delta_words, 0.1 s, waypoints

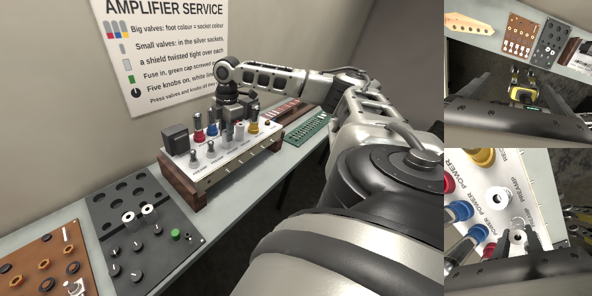R 14 324 489, 0 100 0, 52 0 -86, 31. L -351 -80 22, 0 100 0, 67 0 74, 110. Base. Head -48 38. Camera 498, 0 61 79, 100 0 0

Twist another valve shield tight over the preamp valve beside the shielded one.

R right 1 down 1 away 1 cw 1 open 10 L right 0 B500500500 E503499
